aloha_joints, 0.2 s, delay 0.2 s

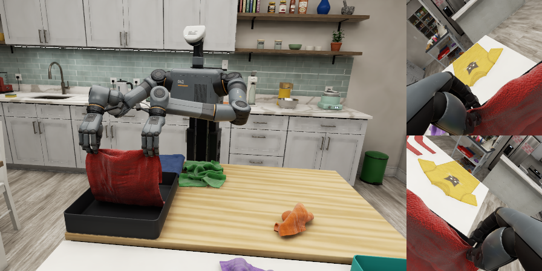R joints 45 38 -30 91 42 -77 24, 693 -180 1052, -2 0 -100, 97 24 -2, 2, tips 17 42 122, 25 60 125, 6 60 126, -13 52 121. L joints 61 32 -59 95 32 -92 80, 646 30 1055, 0 1 -100, -97 -25 -1, 0, tips 16 -43 121, 25 -60 124, 6 -59 124, -13 -54 121. Torso joints 729. Base. Camera 1439 494 1388, -91 -29 -28, -32 95 3
[1.071, 0.553, -1.022, 1.661, 0.551, -1.608, 1.395, 0.00, 0.016, -0.043, 0.121, 0.025, -0.060, 0.124, 0.006, -0.059, 0.124, -0.013, -0.054, 0.121, 0.778, 0.666, -0.518, 1.591, 0.728, -1.338, 0.427, 0.02, 0.017, 0.042, 0.122, 0.025, 0.060, 0.125, 0.006, 0.060, 0.126, -0.013, 0.052, 0.121, 0.729, 0.000, 0.000, 0.000]

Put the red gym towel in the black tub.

[1.073, 0.546, -1.025, 1.622, 0.546, -1.577, 1.381, 0.00, 0.021, -0.068, 0.108, 0.023, -0.041, 0.117, 0.006, -0.050, 0.120, -0.013, -0.054, 0.121, 0.799, 0.647, -0.531, 1.540, 0.723, -1.313, 0.415, 0.00, 0.021, 0.070, 0.108, 0.023, 0.039, 0.116, 0.006, 0.047, 0.120, -0.013, 0.052, 0.121, 0.729, 0.000, 0.000, 0.000]
